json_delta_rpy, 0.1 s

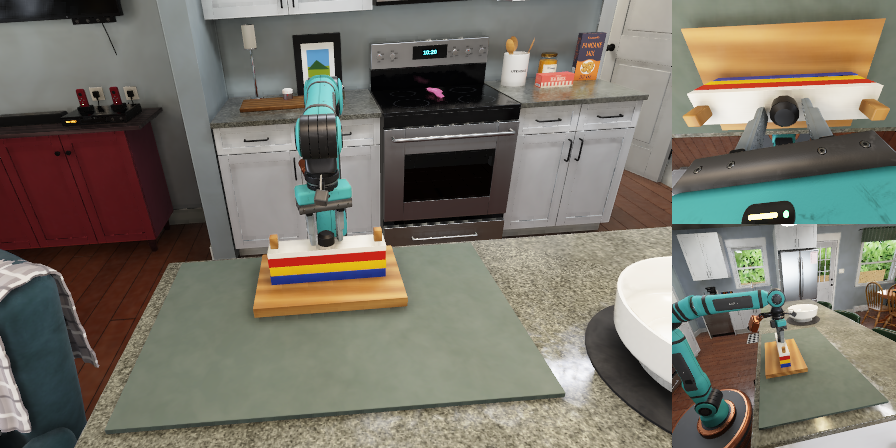R 574 142 137, 0 0 -100, 48 -88 0, 48. Base. Camera 1345 391 610, -84 -25 -48, -25 97 -5

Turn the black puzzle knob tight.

{"arm": {"position": {"x": 0.3, "y": -0.3, "z": -0.2}, "rotation": {"roll": 0.0, "pitch": 0.0, "yaw": 5.8}}}
